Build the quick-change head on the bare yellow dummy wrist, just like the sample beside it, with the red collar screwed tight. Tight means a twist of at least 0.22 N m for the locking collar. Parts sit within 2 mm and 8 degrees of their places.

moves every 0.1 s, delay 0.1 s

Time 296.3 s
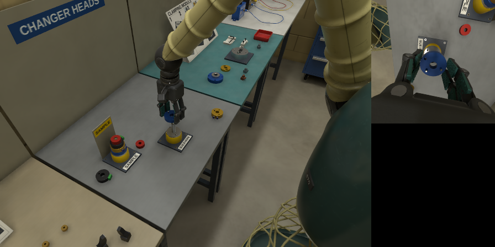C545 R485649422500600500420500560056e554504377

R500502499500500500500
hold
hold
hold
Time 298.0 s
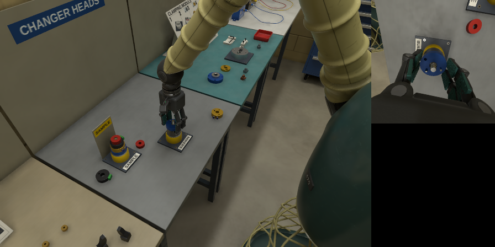C545 R486662422500600501421500561056e547509380

R501514500
R501511500
R501508500
R501505500
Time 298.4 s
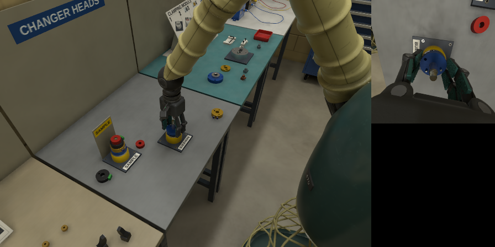C545 R486667422500600500422500562056e543512383

R501503500
hold
hold
R500501500500500500521
R500499500
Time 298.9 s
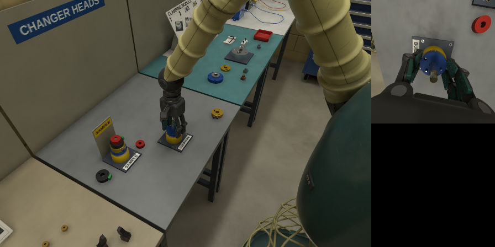C545 R486668422500600500422500562056e542512383

R500493500
R501486500
R503478501500499500500
R507473504
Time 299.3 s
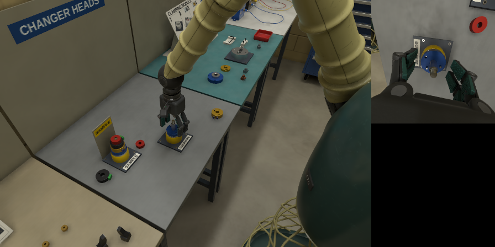C545 R486665422500600500422500562077e544511382

R515477512500498500500
R524485519500496499500
R532498526500495499500
R539508531500494500500
